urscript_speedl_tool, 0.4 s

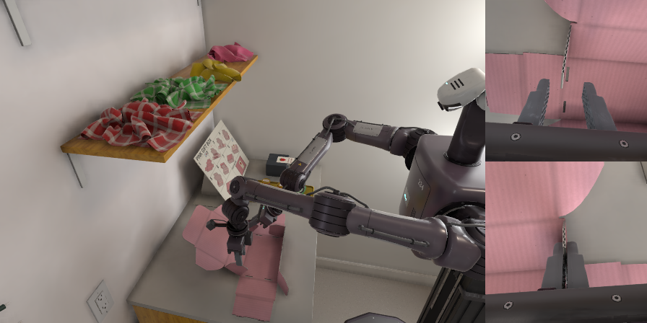R -9 851 889, -67 72 16, 22 0 97, 2. L -45 805 682, 3 100 -1, 23 0 97, 36. Base. Camera 911, -2 53 85, 100 5 0

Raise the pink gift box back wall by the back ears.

speedl(in_tool([-0.016, 0.001, -0.014, 0.00, 0.39, 0.00]), a=5) # right
rq_move(255) # right
speedl(in_tool([0.016, 0.008, 0.109, 0.00, -0.02, 0.00]), a=5) # left
rq_move(172) # left
set_base([0.000, 0.000, 0.000])
